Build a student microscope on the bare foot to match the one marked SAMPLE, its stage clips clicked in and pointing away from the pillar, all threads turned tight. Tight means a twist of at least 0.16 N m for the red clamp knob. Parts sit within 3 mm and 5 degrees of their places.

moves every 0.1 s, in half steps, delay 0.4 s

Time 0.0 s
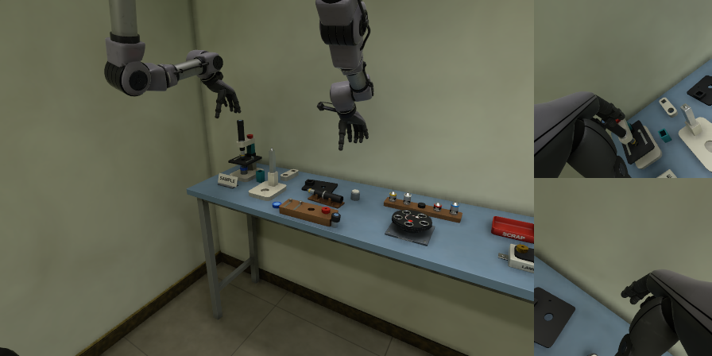C522 R570583542500600500558500581096t515488623i526605624m505606625r484606622l460602603e543486457 L458554570500600500442500419096t515512623i526395624m505394625r484394622l460398603e404510480

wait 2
Rr501490501l500498501
Rr504458494l505476507
Rr505436467l511447495
Rr504447447l512439467
Rr501476456l508460453
Rr500496477l502488464
Rr500499493l499501484
Rr500500495l500501494
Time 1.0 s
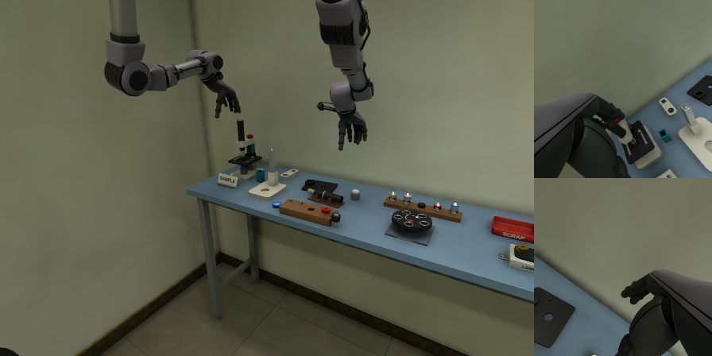C522 R570583542500600500558500581096t515488623i526605624m505606625r488565615l466577610e543486457 L458554570500600500442500419096t515512623i526395624m505394625r484394622l460398603e404510480

R500504500e500504500 L500504500
R500516500e500516500 L500516500e500516500
R500530500l500500499e500530500 L500530500e500530500
R500542500e508526512 L500542500e500540500
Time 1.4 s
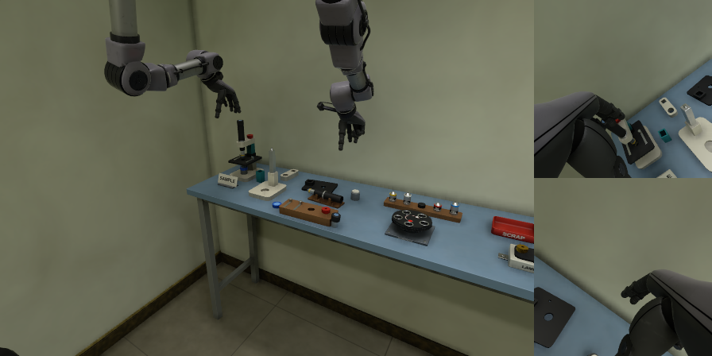C522 R570583542500600500558500581096t515488623i526605624m505606625r489539569l473538562e543486457 L458554570500600500442500419096t515512623i526395624m505394625r484394622l460398603e404510480

R501552502e508528512 L500550500e502544499
R502552503e502540503 L500552500e502544499
R500552500e499546498 L499548498e502544499
R502550503e499546498 L500546500e502544499
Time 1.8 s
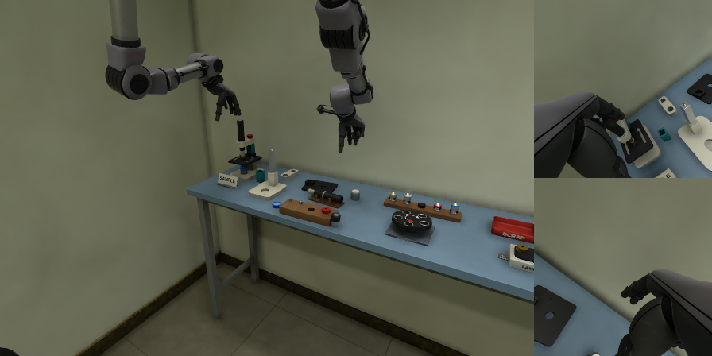C522 R570588541500600500558500581096t515488623i526605624m505606625r489540567l473538560e544490458 L458559570500600500442500419096t515512623i526395624m505394625r484394622l460398603e404516480

R503546505e500544500 L500544500e500542500
R502546506e500544500 L500544500e500542500
R501550504e500544500 L500546500e500544500
R501548504e500544500 L500544500e500544500
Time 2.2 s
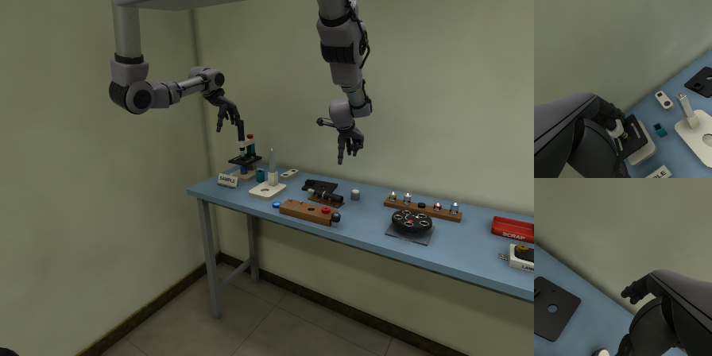C522 R570599541500600501558499581096t515488623i526605624m505606625r489540567l473538560e544500458 L458570570500600500442500419096t515512623i526395624m505394625r484394622l460398603e405526480

R502540503e500544500 L500536500e498544501
R502524503e492548488 L500522500e497532502
Re492530488 Le498514501
R499502498e498506497
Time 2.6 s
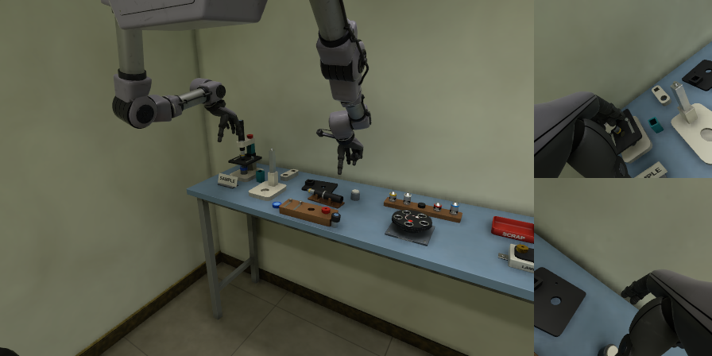C522 R570608541500600501558499581096t515488623i526605624m505606625r489540567l473538560e544510458 L458580570500600500442500419096t515512623i526395624m505394625r484394622l460398603e405536480

R500500500e500498500
hold
hold
hold
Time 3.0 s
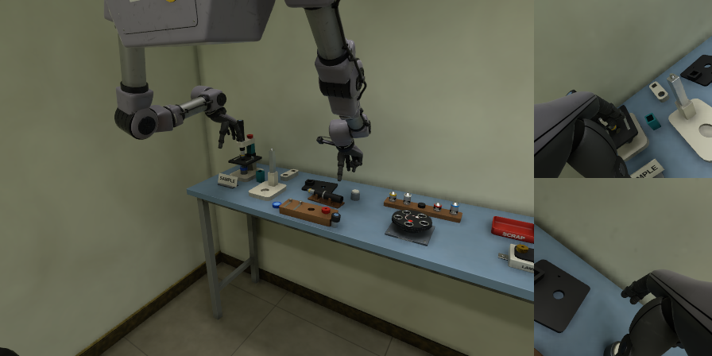C522 R570613542500600500558500581096t515488623i526605624m505606625r489540567l473538560e543516457 L458584570500600500442500419096t515512623i526395624m505394625r484394622l460398603e404540480

R503502501502500499500
R508502502504500495500
R517498503508500490500
R519498504513502487500
R523498502517500482500
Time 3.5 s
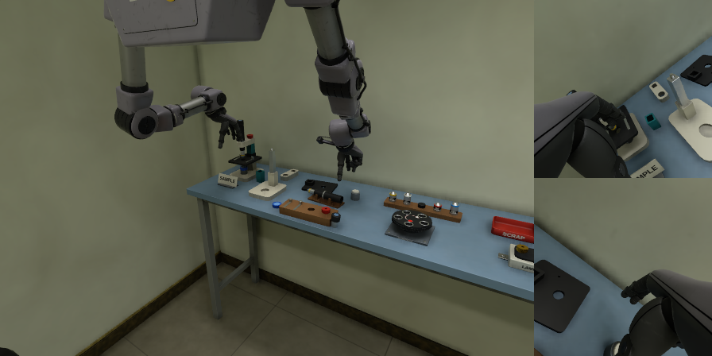C522 R570613542500600500558500581096t515488623i526605624m505606625r489540567l473538560e543515457 L458584570500600500442500419096t515512623i526395624m505394625r484394622l460398603e404540480

R528492506520498480500
R528488506523496477500
R525482505528494474500
R517478501531490475500
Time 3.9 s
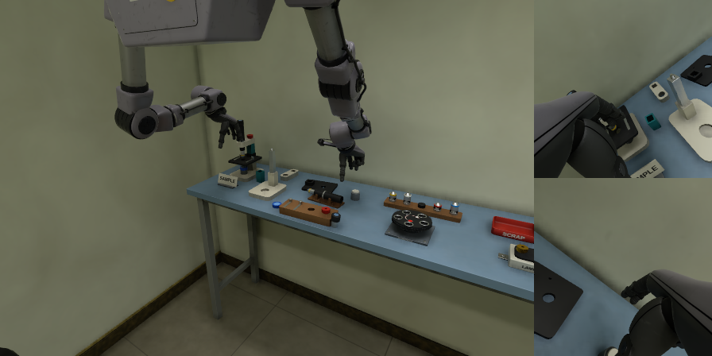C522 R574612543508599508558489581096t515488623i526605624m505606625r489540567l473538560e541519454 L458584570500600500442500419096t515512623i526395624m505394625r484394622l460398603e404540480

R509474496532484476500
R502470492531478477500 L500500500
R490468485528474477500e469540446
R477470477524470479500e461538442
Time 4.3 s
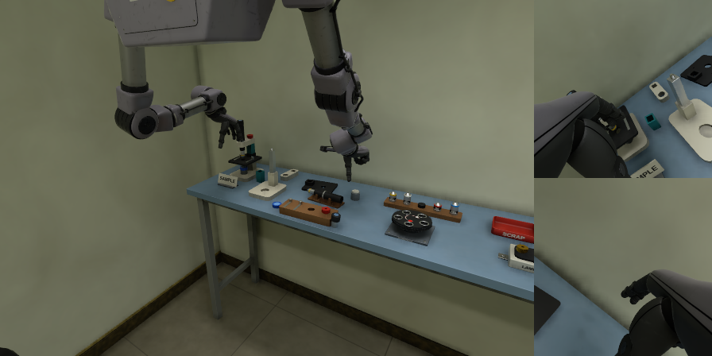C522 R580610544523594524552468579096t515488623i526605624m505606625r489540567l473538560e539524449 L458584570500600500442500419096t515512623i526395624m505394625r484394622l460398603e404540480

R465474465518464483500e462534439
R459478455510462486500e462530436
R454486444502460489500e461528434
R451498434494460492500
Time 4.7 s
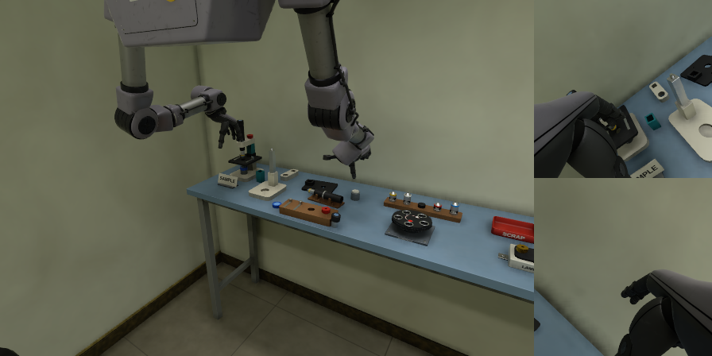C522 R580602543533579551529440575096t515488623i526605624m505606625r489540567l473538560e531534435 L458584570500600500442500419096t515512623i526395624m505394625r484394622l460398603e404540480

R454504423484464494500
R458508415478468495500
R465512408472474497500
R474514400465480497500
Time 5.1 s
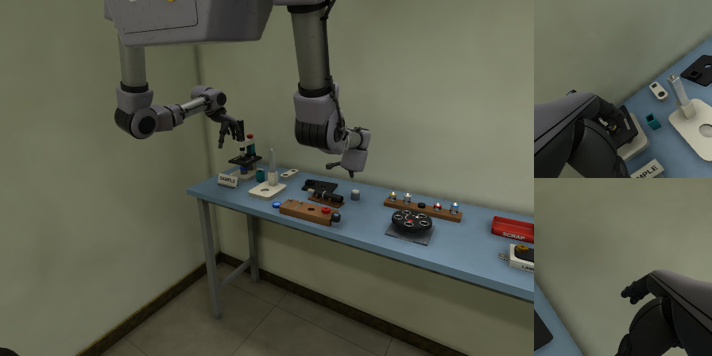C522 R570598533522574564500434576096t515488623i526605624m505606625r489540567l473538560e523541421 L458584570500600500442500419096t515512623i526395624m505394625r484394622l460398603e404540480

R485512397462488497500
R494508401462494497500
R500502402462498497500
R503498407463504495500
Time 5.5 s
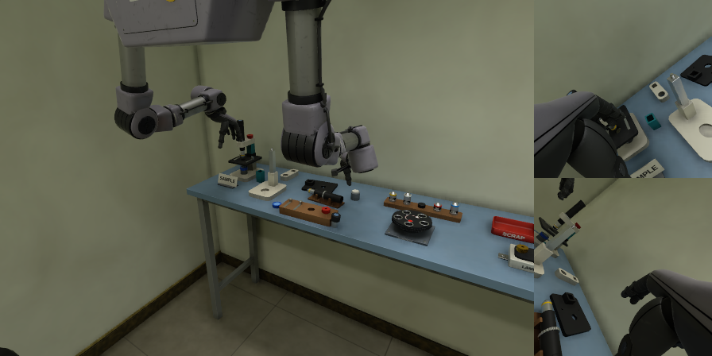C522 R561600513511584553480450584096t515488623i526605624m505606625r489540567l473538560e514543407 L458584570500600500442500419096t515512623i526395624m505394625r484394622l460398603e404540480

R505494417468508495500
R506492429473508496500
R508492440476508497500
R507492452481508496500
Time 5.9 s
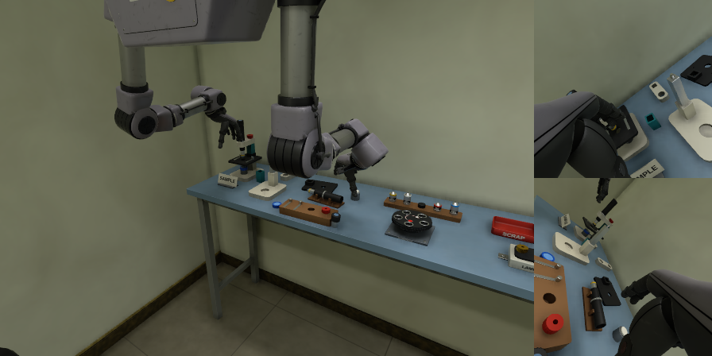C522 R559602493512595530476473593096t515488623i526605624m505606625r489540567l473538560e509543398 L458584570500600500442500419096t515512623i526395624m505394625r484394622l460398603e404540480

R503492469488506496500
R502496484494502499500
R501498494
hold
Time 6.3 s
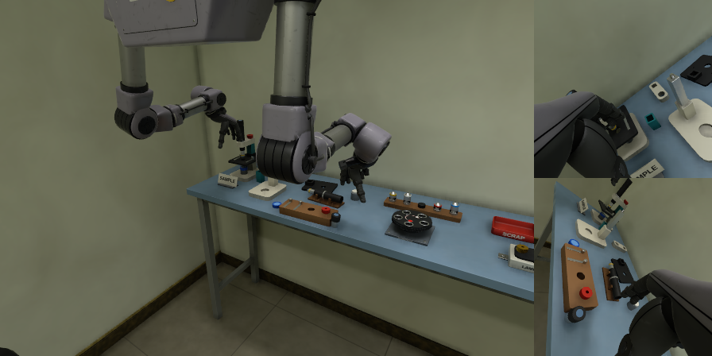C522 R561600475516598509481494598096t515488623i526605624m505606625r489540567l473538560e505543391 L458584570500600500442500419096t515512623i526395624m505394625r484394622l460398603e404540480

hold
R501524502t500502501i500498501m500498500 L493496471500504500500
R501544502t500505501i499495501m500494500 L487492441500506500500
R499548498t500508501i499492501m500491500 L480488420500508500500
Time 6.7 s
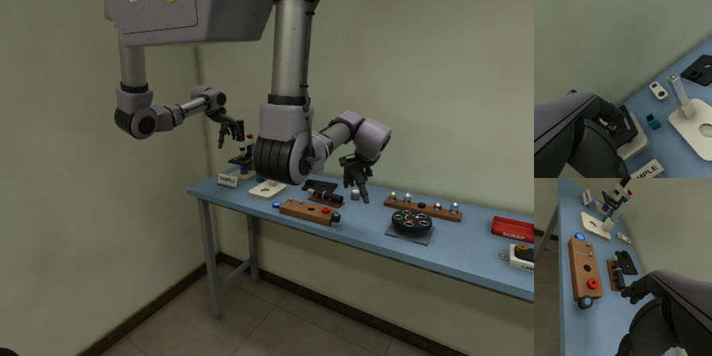C522 R562599471517598503483500599096t515488623i526605624m505606625r489540567l473538560e504542389 L458584570500600500442500419096t515512623i526395624m505394625r484394622l460398603e404540480

R499538498499502498500t500510501i499490500m500490500 L479482413500510500500
R500522500t500511500i499490500m500489500 L479476411499512498500
R498508501500500500500t500511500i499490500m500489500 L478470409499512498500
Rt500511500i499490500m500489500 L481470421499508498500
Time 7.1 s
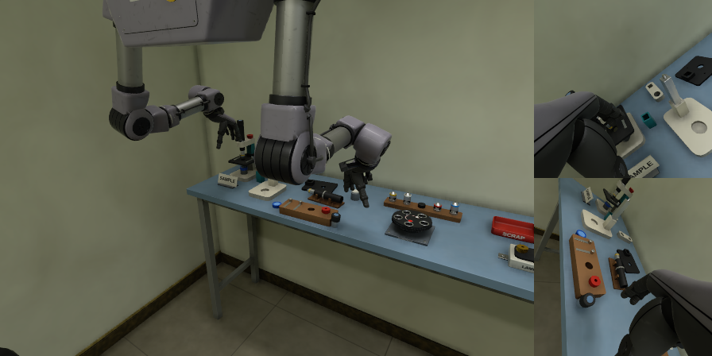C522 R562604471517599503483500599096t515490624i526603625m505604625r489540567l473538560e505542390 L456583564500600500440500420096t515512623i526395624m505394625r484394622l460398603e401540475

Rt500511500i499489500m500489500 L486472435499506498500
Rt500506500i499494500m500493500 L493484464
Rt500511499i500496500m500495499r500500498l500500499 L498496487497502499500
Rt500499500i500499500m500499500r500500499l500499500
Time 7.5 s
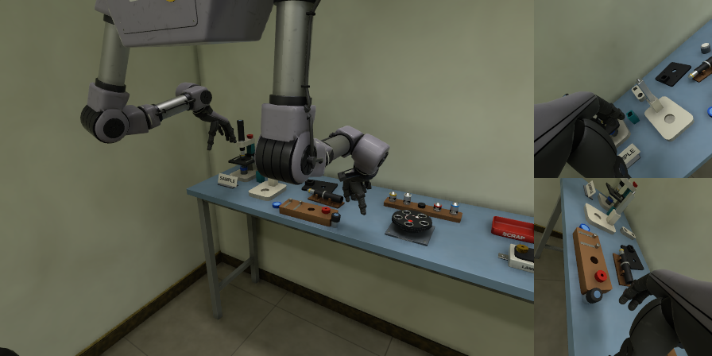C522 R561609471517598503484500599073t515503624i524590626m505591625r489540567l473538560e505542391 L452578544501600501434501425096t515512623i526395624m505394625r484394622l460398603e390536460

R500500500t500501500i500496500m500497500l500499500
Rt500501500i500498500m500499500r500500501l500500501
Rt501519497i499491499m500492498r500500499l500501498
Rt500501500i500499500m500499500r500500501l500501500 B500500501
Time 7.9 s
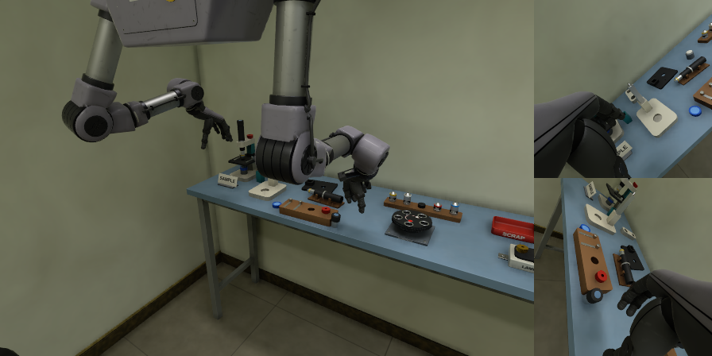C522 R562609471517598503484500599050t515515624i524581626m505580625r489540566l473538559e505542391 L450574535501600500431501427096t515512623i526395624m505394625r484394622l460398603e385534453

Rt500503500i500497500m500498500 B504496508
Rt499492501i500503500m500502501r500500501 B511488520
B519480535
B526474548
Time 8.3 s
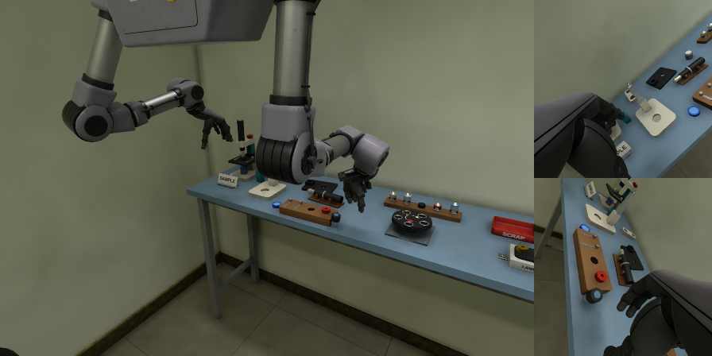C522 R562609471517598503484500599044t515518624i523577625m505577625r489540566l473537559e505542391 L450574535501600500431501427096t515512623i526395624m505394625r484394622l460398603e385534453

B532468559
B537464567
B540462571
B541462573
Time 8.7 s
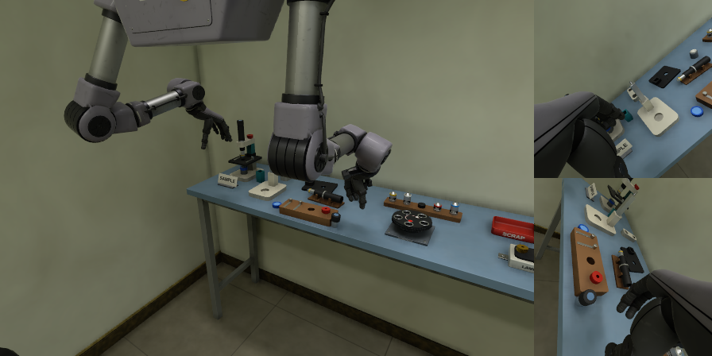C522 R565609477517598504478500598043t515518624i523576625m505576625r489540566l473538559e513542394 L450574535501600500436501424096t515512623i526395624m505394625r484394622l460398603e389533450

B539463570
B536465566
B531470557
B526475548
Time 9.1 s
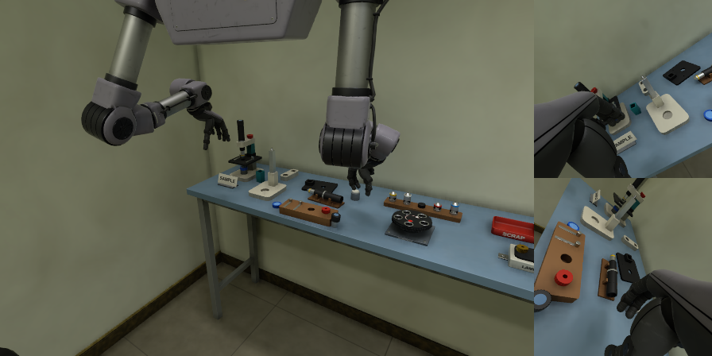C522 R575609504516598507457500590045t515517624i523577625m505577625r489540566l473538559e546542414 L450574535502600500454501411096t515512623i526395624m505394625r484394622l460398603e412533437

B518482534
B511488521
L498500498
hold
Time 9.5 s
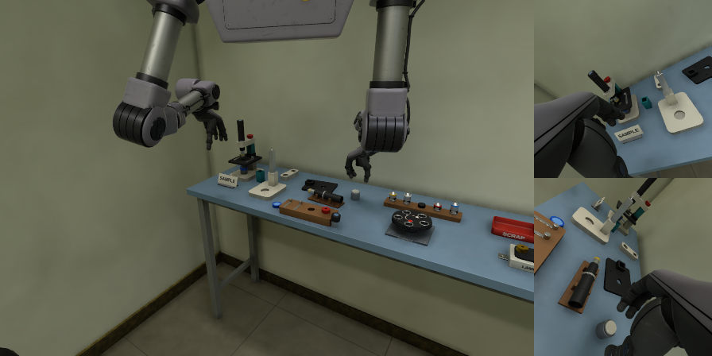C522 R578609526515598510442500581045t515517624i523577625m505577625r489540566l473538559e562542430 L449574535502600500470501404096t515512623i526395624m505394625r484394622l460398603e427533433

hold
hold
hold
hold
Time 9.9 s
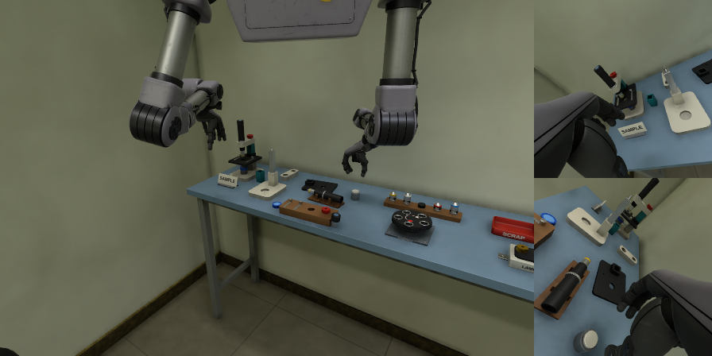C522 R578609536514598511436500577045t515517624i523577625m505577625r489540566l473538559e569542438 L449574535501600500477501403096t515512623i526395624m505394625r484394622l460398603e434534432

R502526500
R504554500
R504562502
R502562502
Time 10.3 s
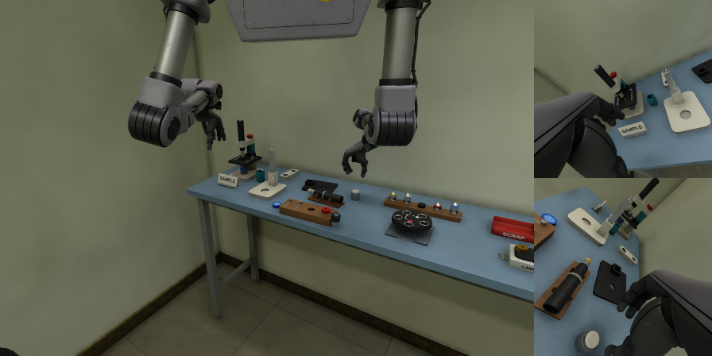C522 R578609535514598511436500577045t515517624i523577625m505577625r489540566l473538559e569542437 L449574535501600500477501403096t515512623i526395624m505394625r484394622l460398603e434534432

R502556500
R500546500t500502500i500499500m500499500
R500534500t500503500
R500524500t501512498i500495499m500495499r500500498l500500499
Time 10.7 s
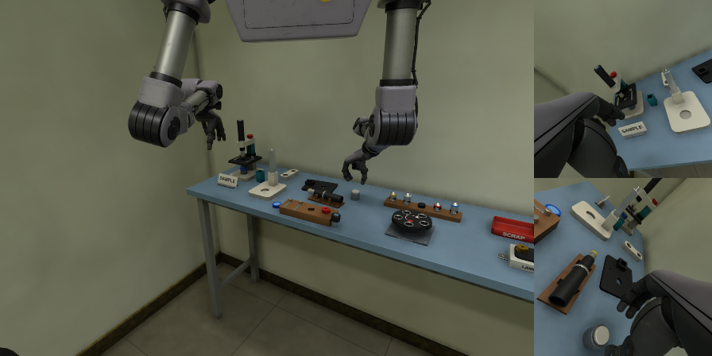C522 R579618535513598511436500577045t515517624i523577625m505577625r489540566l473538559e570543440 L449574535501600500477501403096t515512623i526395624m505394625r484394622l460398603e434534432

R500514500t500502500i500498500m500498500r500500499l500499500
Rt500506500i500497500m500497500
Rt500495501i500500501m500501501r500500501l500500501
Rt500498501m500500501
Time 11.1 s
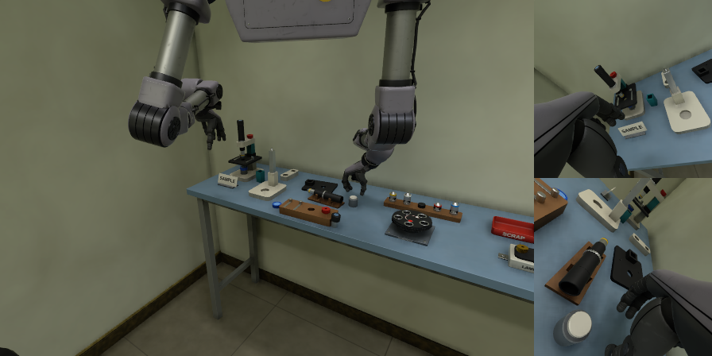C522 R579629535514598511436500577042t515519624i523576625m505576625r489540566l473538559e572543445 L449574535501600500477501403096t515512623i526395624m505394625r484394622l460398603e434534432

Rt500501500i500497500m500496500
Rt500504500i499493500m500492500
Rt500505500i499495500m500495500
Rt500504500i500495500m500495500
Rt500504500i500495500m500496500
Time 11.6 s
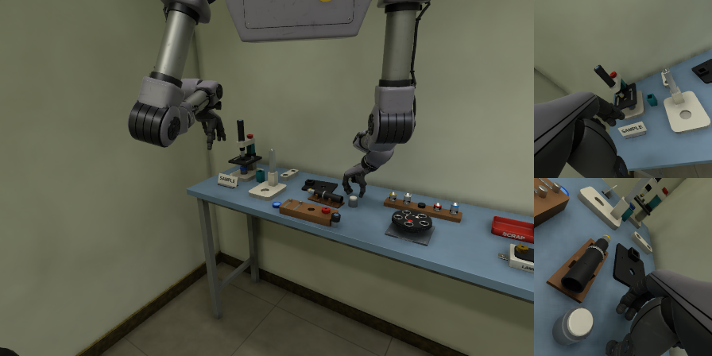C522 R579630535514598511436500577037t515521624i523573626m505574625r489540566l473538560e572543445 L449574535501600500477501403096t515512623i526395624m505394625r484394622l460398603e434534432

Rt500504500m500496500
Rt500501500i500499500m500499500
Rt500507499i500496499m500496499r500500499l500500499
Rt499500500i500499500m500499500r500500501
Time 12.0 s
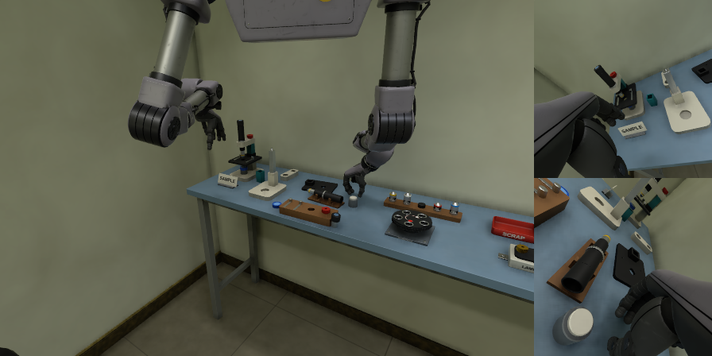C522 R579630535514598511436500577025t515527624i522567625m505566625r489540566l473538560e572543445 L449574535501600500477501403096t515512623i526395624m505394625r484394622l460398603e434534432

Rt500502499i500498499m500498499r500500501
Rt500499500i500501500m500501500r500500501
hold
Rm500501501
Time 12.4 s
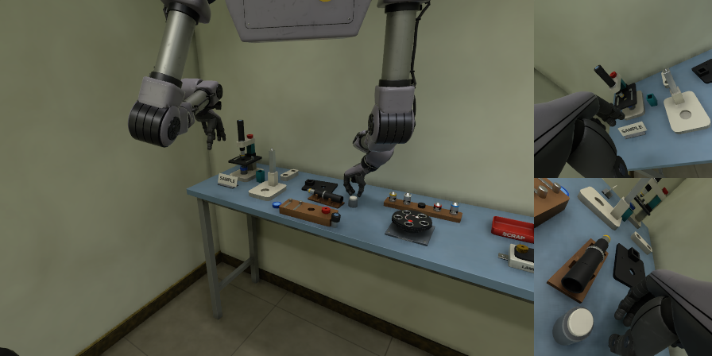C522 R579630535514598511436500577015t515532624i522562625m505562625r489540566l473538559e572543445 L449574535501600500477501403096t515512623i526395624m505394625r484394622l460398603e434534432

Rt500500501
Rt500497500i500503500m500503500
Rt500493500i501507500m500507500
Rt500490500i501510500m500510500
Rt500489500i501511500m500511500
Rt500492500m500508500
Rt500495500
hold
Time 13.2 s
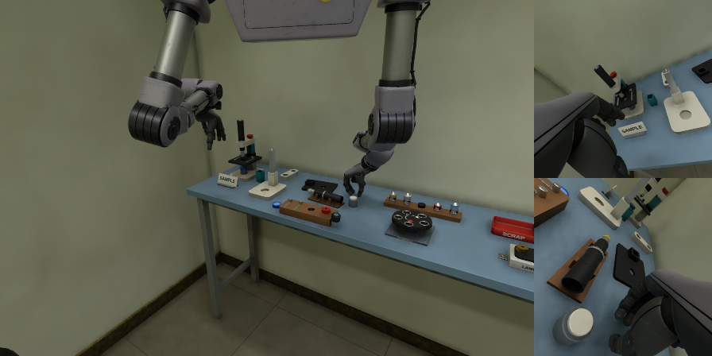C522 R579630535514598511436500577022t515529624i522565625m505565625r489540567l473538559e572543445 L449574535501600500477501403096t515512623i526395624m505394625r484394622l460398603e434534432

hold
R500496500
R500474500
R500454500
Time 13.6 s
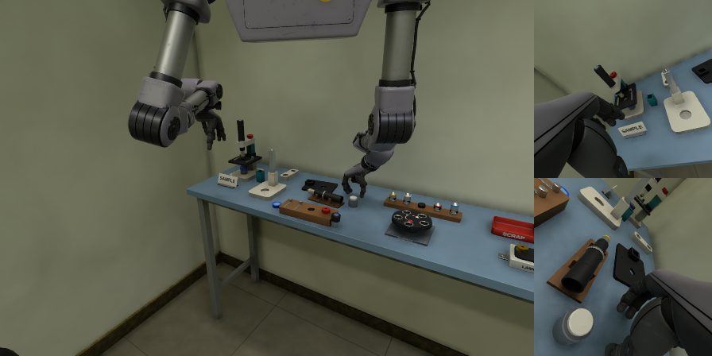C522 R579630535514598511436500577044t515517624i523576625m505577625r489540567l473538559e572543445 L449574535501600500477501403096t515512623i526395624m505394625r484394622l460398603e434534432

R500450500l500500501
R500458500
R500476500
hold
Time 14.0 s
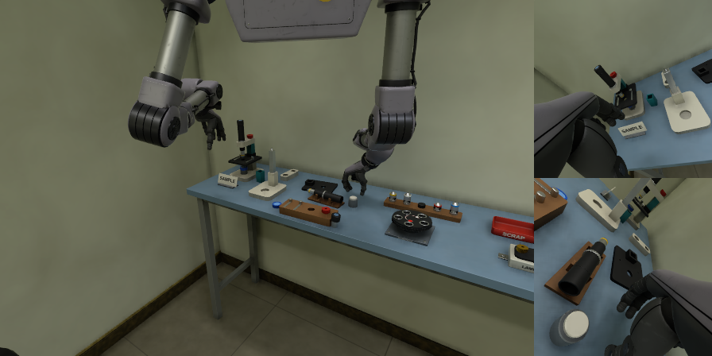C522 R579627535514598511436500577045t515517624i523576625m505577625r489540567l473538559e571543444 L449574535501600500477501403096t515512623i526395624m505394625r484394622l460398603e434534432

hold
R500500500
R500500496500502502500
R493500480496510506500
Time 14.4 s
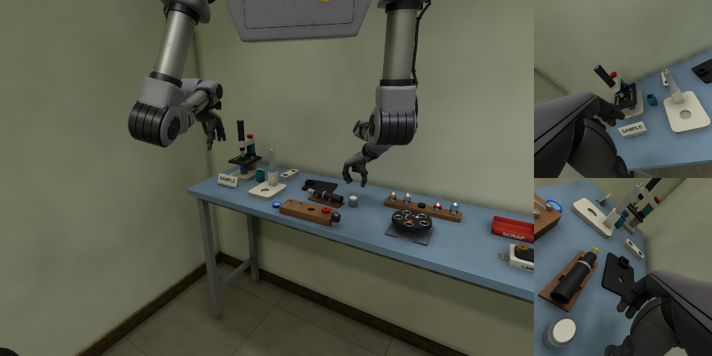C522 R579619535514598511436500577045t515517624i523576625m505577625r489540567l473538560e571543440 L449574535501600500477501403096t515512623i526395624m505394625r484394622l460398603e434534432

R486500463493520510500
R481500453489526515500
R483500453491526515500
R486500461493522512500
R488500469495516510500
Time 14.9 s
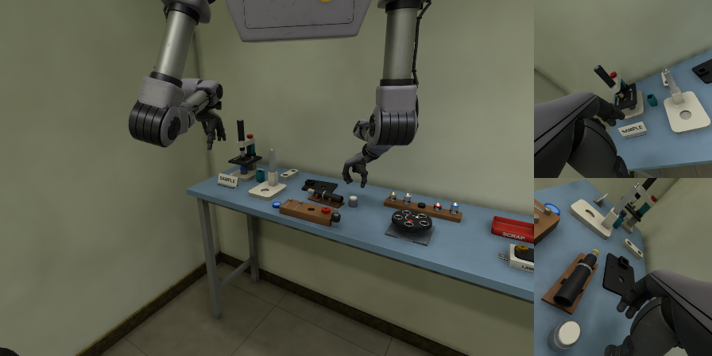C522 R578619533511599509441500581045t515517624i523576625m505577625r489540567l473538560e570543439 L449574535501600500477501403096t515512623i526395624m505394625r484394622l460398603e434534432

R495500484496510506500
hold
hold
hold
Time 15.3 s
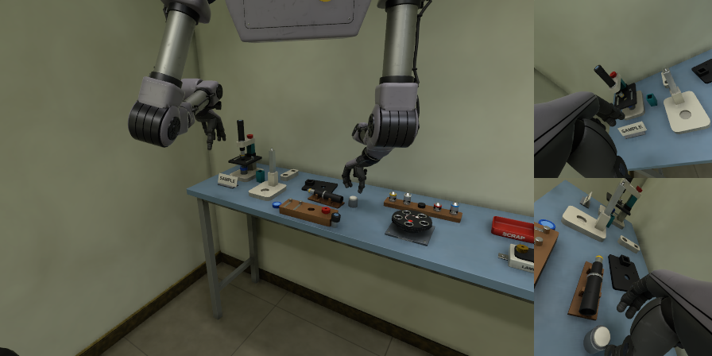C522 R574619523502600501456500590045t515517624i523576625m505577625r489540567l473538560e567541430 L449574535501600500477501403096t515512623i526395624m505394625r484394622l460398603e434534432

R500520500
R500538500
R500542500
R500538500t500502500i500499500m500498500
R500530500t500503500m500499500r500500499
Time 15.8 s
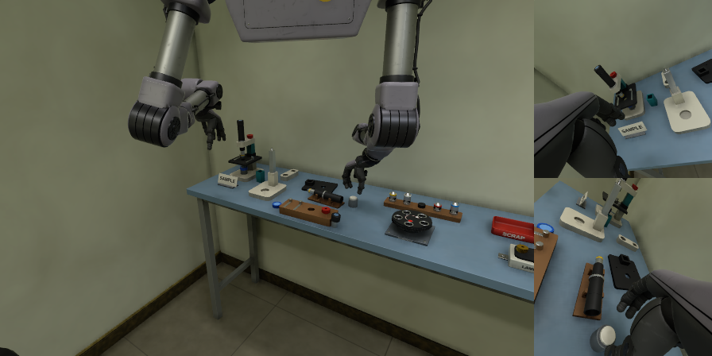C522 R573619521500600500459500591045t515517624i523576625m505577625r489540567l473538560e566540429 L449574535501600500477501403096t515512623i526395624m505394625r484394622l460398603e434534432

R500520500t501512499i500495500m500494499r500500498l500500498
R498510500t500502500i500498500m500498500r500500499l500500499
Rt500507499i500496500m500496499
Rt500496500i500501500m500501500r500500501l500500501
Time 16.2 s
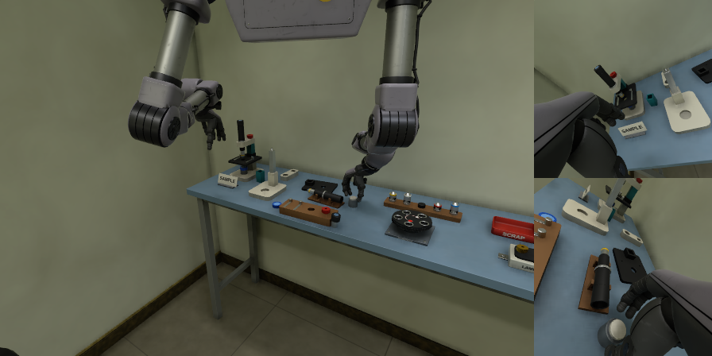C522 R573628521500600500459500591044t515517624i523576625m505577625r489540567l473538560e567541432 L449574535501600500477501403096t515512623i526395624m505394625r484394622l460398603e434534432

Rt500499500i500500501m500499500
Rt500502501i500497501m500496501
Rt500506500i499493500m500492500
Rt500504500m500496500
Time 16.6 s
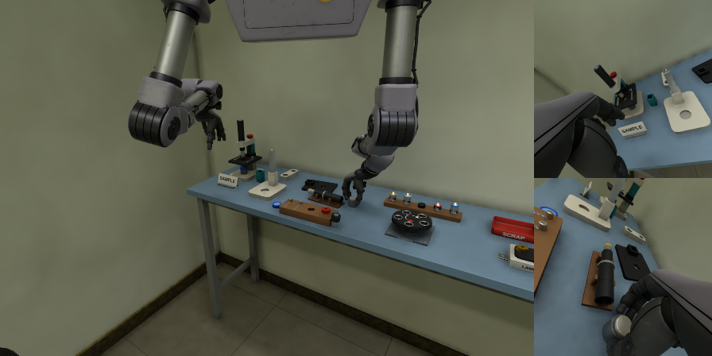C522 R573630521500600500459500591033t515524624i523572625m505572625r489540565l473538559e568542433 L449574535501600500477501403096t515512623i526395624m505394625r484394622l460398603e434534432

Rt500499500i499493500m500500499
Rt500509498i500496499m500496499r500500499
Rt502526492i499489497m500488496r500500497l500500498
Rt504539484i499483493m500482493
Rt504531489i499485495m500486494r500500497l500500497
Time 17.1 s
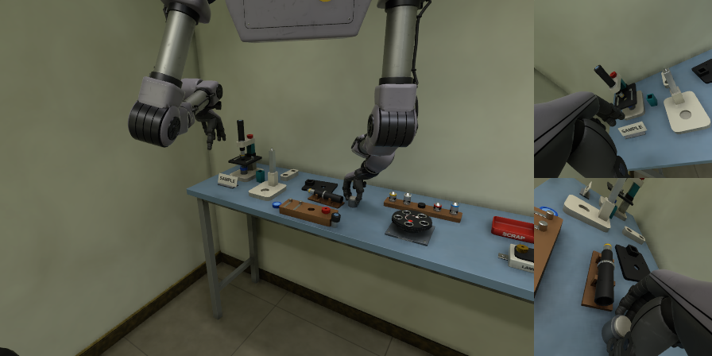C522 R573630521500600500459500591029t515524624i522568626m505569625r489540566l473538560e568542433 L449574535501600500477501403096t515512623i526395624m505394625r484394622l460398603e434534432

Rt504531489i499484495m500484494r500500497
Rl500500498
Rt505532488r500500497l500500498
hold
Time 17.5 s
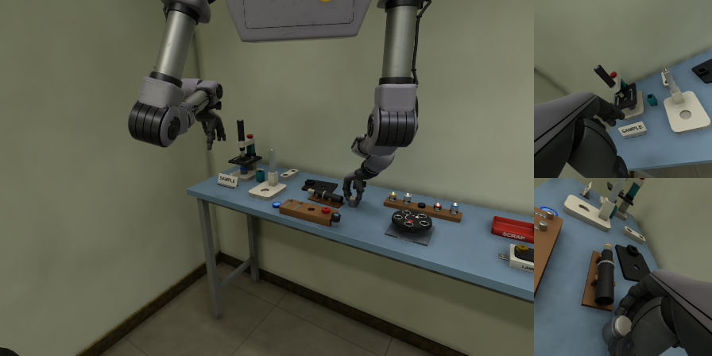C522 R573630521500600500459500591026t514527624i522567625m505568625r489540564l473538558e568542433 L449574535501600500477501403096t515512623i526395624m505394625r484394622l460398603e434534432

R500496500500498500500t505531488r500501497l500500498
R500478498500490500500
R502458492500482500500r500501498l500501498
R504450472500470500500
